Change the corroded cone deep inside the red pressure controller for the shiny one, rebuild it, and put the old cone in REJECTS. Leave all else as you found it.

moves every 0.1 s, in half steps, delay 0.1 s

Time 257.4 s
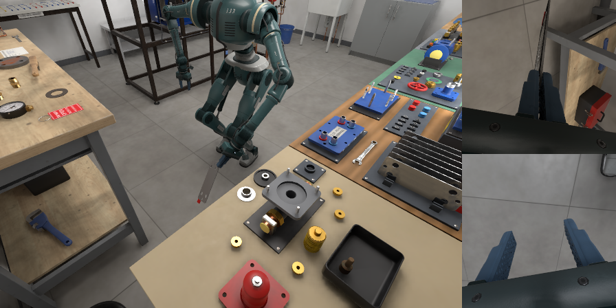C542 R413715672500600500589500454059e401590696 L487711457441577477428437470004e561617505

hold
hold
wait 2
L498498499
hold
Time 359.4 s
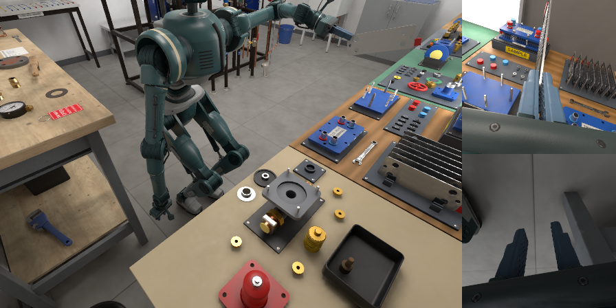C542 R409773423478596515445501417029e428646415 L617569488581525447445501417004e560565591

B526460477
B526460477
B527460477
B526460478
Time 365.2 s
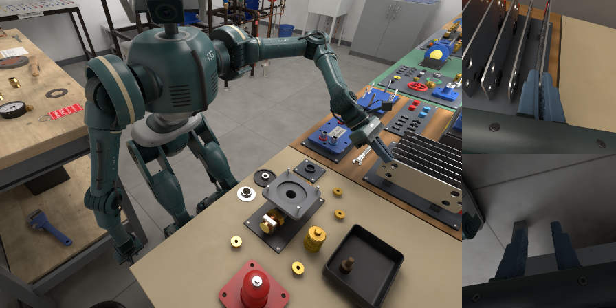C542 R388773371481596520428501430029e405646359 L619621374559554440428500430004e579572480

L502504501
hold
L501504503
hold
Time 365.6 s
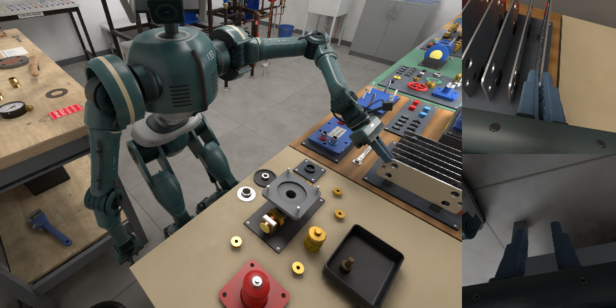C542 R388773371481596520428501430029e405646359 L619621374558554440428500430004e579572480

L501506503
hold
L501508503502500501500
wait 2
L502504501
L502498501
L501496503
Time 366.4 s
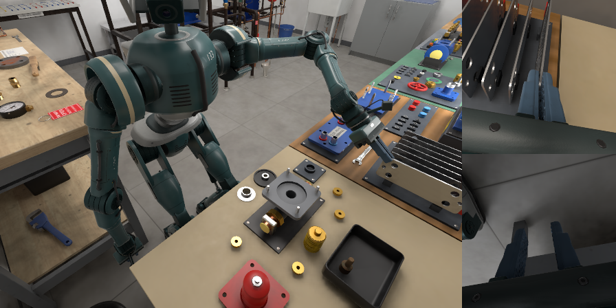C542 R388773371481596520428501430029e405646359 L619621374558554439428500431004e579572480

L500492500
L500492500
hold
hold
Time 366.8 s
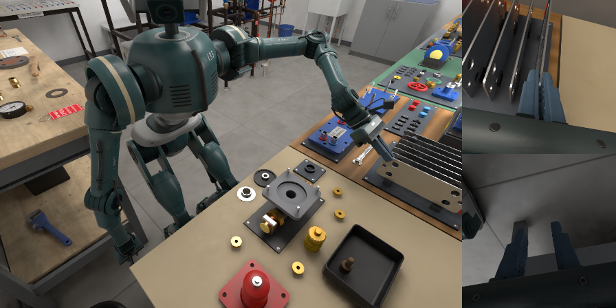C542 R388773371481596520428501430029e405646359 L619620374558555440428500430004e579571480

L500502500
L500504500
L500506500
L500506500
L500506500
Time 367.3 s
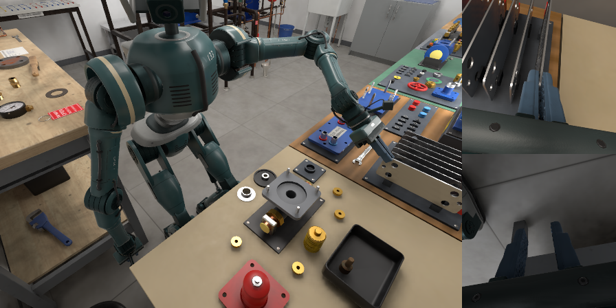C542 R388773371481596520428501430029e405646359 L619621374558555440428500430004e579572480

L500508500
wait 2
L500504500
L500500500
L500496500
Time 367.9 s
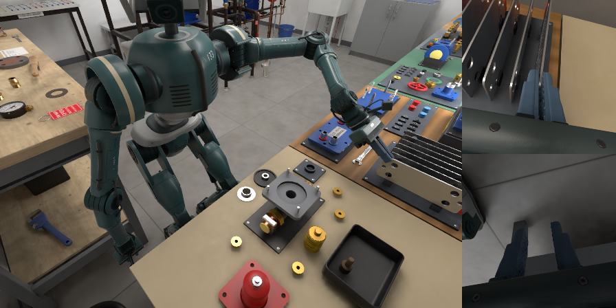C542 R388773371481596520428501430029e405646359 L619621374559554440428500430004e579572480

L498494499
L501494498
hold
hold
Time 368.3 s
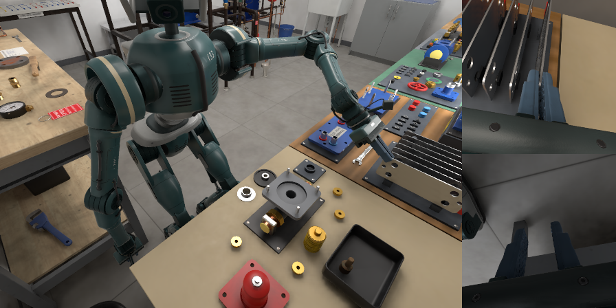C542 R388773371481596520428501430029e405646359 L619620374558555440428500430004e579572480

hold
L500502500
L500504500
L500506500
L500506500
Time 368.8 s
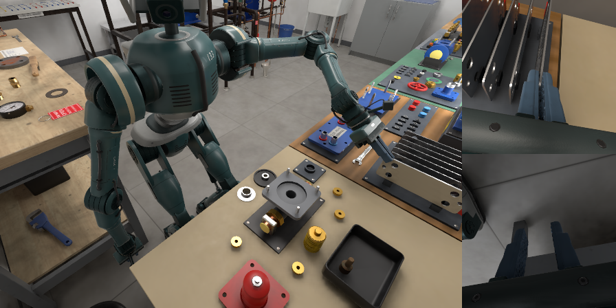C542 R388773371481596520428501430029e405646359 L619621374558555440428500430004e579572480

L500506500
hold
hold
hold
L500504500
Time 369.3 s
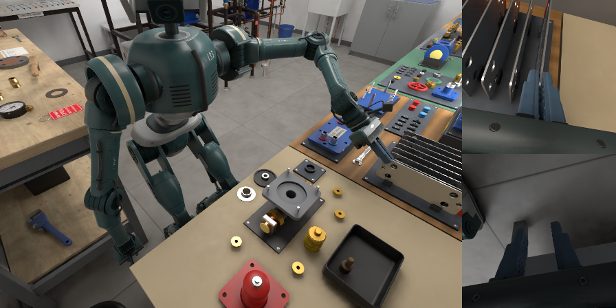C542 R388773371481596520428501430029e405646359 L619622374558555440428500430004e579573480

L500510500
L500514500
L500512500
L500512500
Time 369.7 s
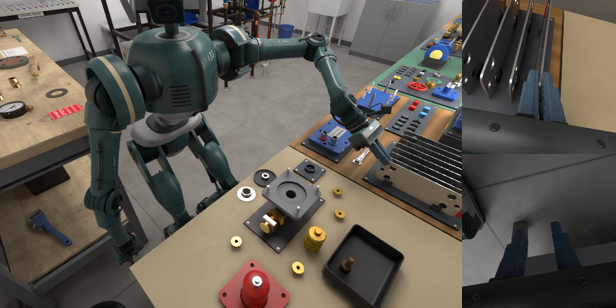C542 R388773371481596520428501430029e405646359 L619624374558555440428500430004e579573479

L500512500
hold
hold
hold
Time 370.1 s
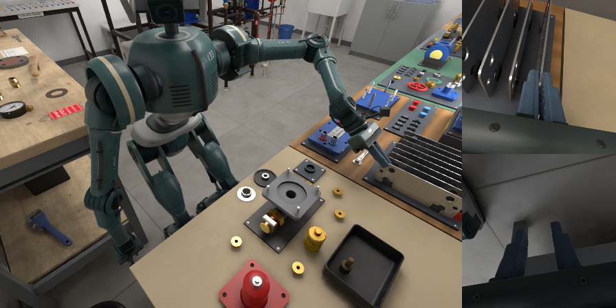C542 R388773371481596520428501430029e405646359 L619626374558555440428500430004e579575479

L500500500500500500512
hold
hold
hold
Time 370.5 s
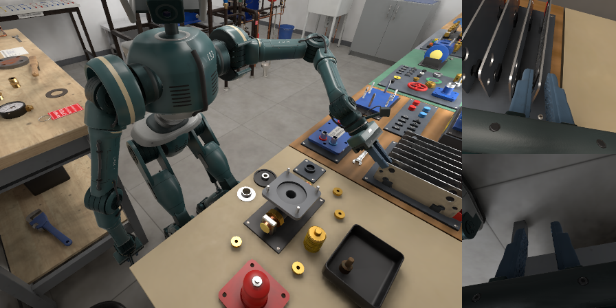C542 R388773371481596520428501430029e405646359 L619626374558555440428500430016e579575479

L493492508e499490508
L478478523e496486526
L467460541e489484549
L464446557e484484567
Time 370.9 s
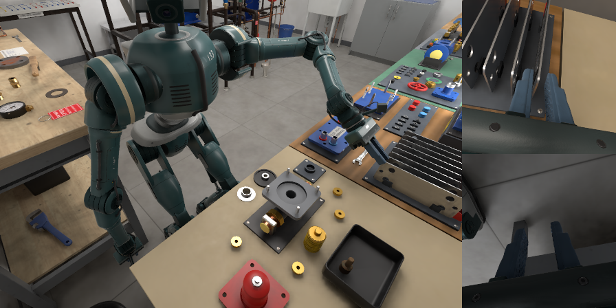C542 R388773371481596520428501430029e405646359 L616623377558555440428500430016e579573481

L470434565500500500540e477484575
L476428570500500500540e471486579
L480426572500500500540
L485426571502500501535
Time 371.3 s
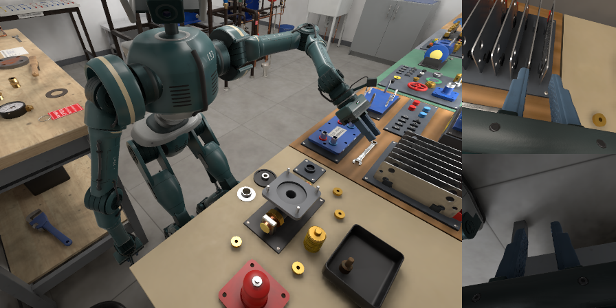C542 R388773371481596520428501430029e405646359 L610609391558554440428500430030e575570497

L485424569
L485424569
L485424571
L485426569
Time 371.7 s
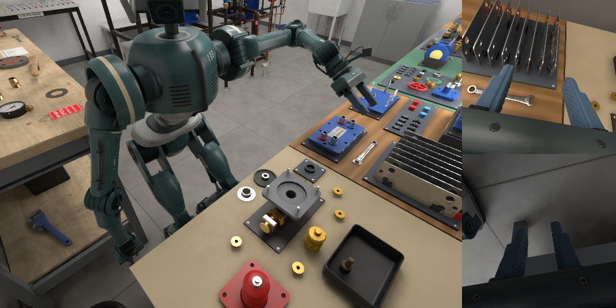C542 R388773371481596520428501430029e405646358 L607593406558555440428500430060e567571511

L486432561
L489446549
L494468532
L497486514
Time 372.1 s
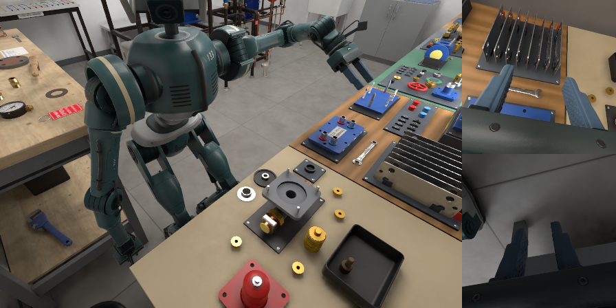C542 R388773371481596520428501430029e405646358 L604580418558555440428500430060e560575520

hold
hold
hold
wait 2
L503502499
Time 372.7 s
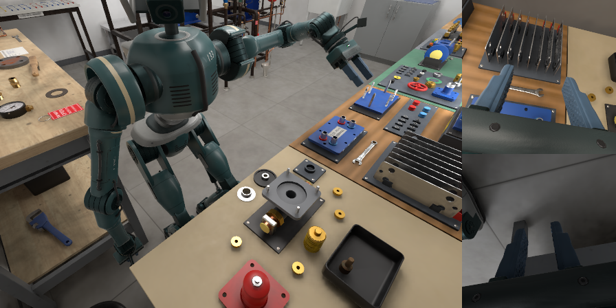C542 R388773371481596520428501430029e405646358 L604579418558555440428500430060e559575521

hold
hold
hold
B500501501
B498504504
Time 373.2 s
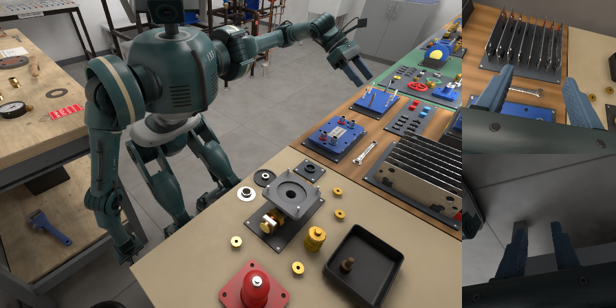C542 R388773371481596520428501430029e405646358 L604580418558555440428500430060e559575521

B494509509
B490515514
B488520518
B485525522
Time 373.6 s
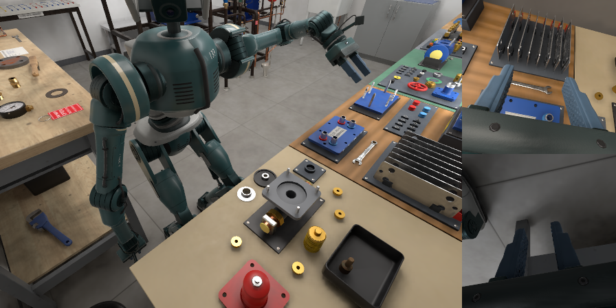C542 R391773374481596519431501428029e408646361 L606579428560555442430500428060e558575527

B483528527
B480531530
B479534532
B477536533
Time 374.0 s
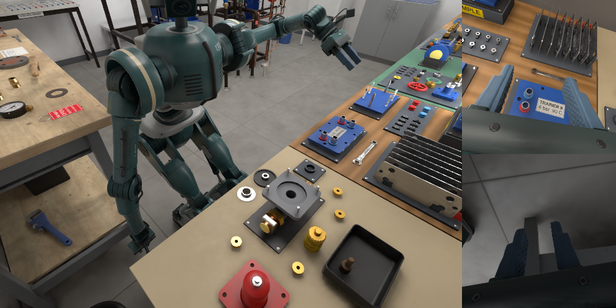C542 R399773383479596518436501423029e416646371 L609580454564555447436500423060e554575548

B476537535
B476538536
B476538536
B477536534
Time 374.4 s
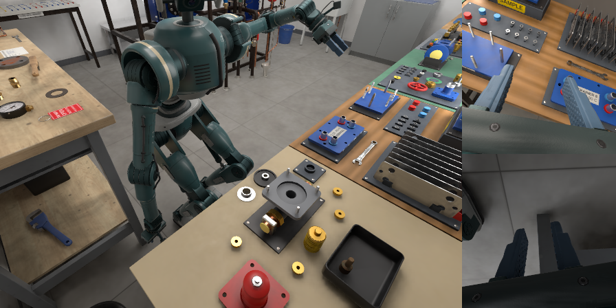C542 R409773396478596515445501417029e427646386 L610579488570555454444500417060e547575575

B478534533
B480532531
B481530528
B484526524
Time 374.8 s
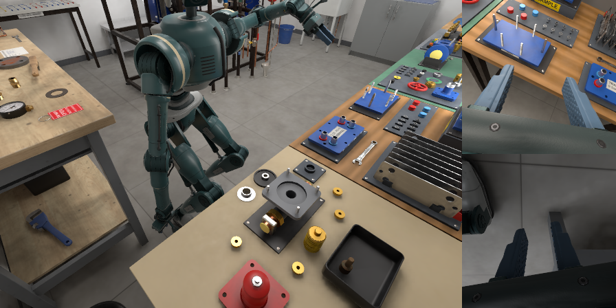C542 R417773409476596513453500412029e436646400 L609580519574555460453500412060e536575601

B487522520
B490517516
B492512512
B495507507
